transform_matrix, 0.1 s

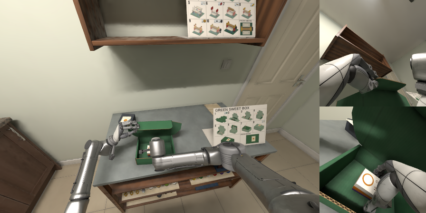R 562 21 34, 0 0 -100, 100 2 0, 88, tips 10 1 135, 25 103 136, 6 107 135, -11 105 131. L 587 121 237, 34 -94 -4, -14 0 -99, 1, tips 17 -40 134, 26 -57 136, 7 -59 137, -11 -59 132. Base. Camera 143 -1 714, 81 -2 -59, -3 -100 0
right matrix: -0.025 1.000 0.002 0.562 1.000 0.025 0.000 0.021 0.000 0.002 -1.000 0.034; gripper: 0.088; thumb: 0.010 0.001 0.135; index: 0.025 0.103 0.136; middle: 0.006 0.107 0.135; ring: -0.011 0.105 0.131
left matrix: -0.931 -0.138 0.338 0.587 -0.341 -0.004 -0.940 0.121 0.131 -0.990 -0.044 0.237; gripper: 0.001; thumb: 0.017 -0.040 0.134; index: 0.026 -0.057 0.136; middle: 0.007 -0.059 0.137; ring: -0.011 -0.059 0.132
base: 0.000 0.000 0.000

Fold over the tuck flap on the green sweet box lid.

right matrix: -0.025 1.000 0.002 0.559 0.999 0.025 0.043 0.014 0.043 0.003 -0.999 0.084; gripper: 0.035; thumb: 0.013 0.045 0.129; index: 0.024 0.078 0.136; middle: 0.006 0.095 0.135; ring: -0.011 0.100 0.131
left matrix: -0.893 -0.310 0.326 0.585 -0.340 -0.008 -0.940 0.135 0.294 -0.951 -0.098 0.251; gripper: 0.003; thumb: 0.017 -0.037 0.134; index: 0.026 -0.061 0.136; middle: 0.007 -0.062 0.136; ring: -0.011 -0.062 0.132
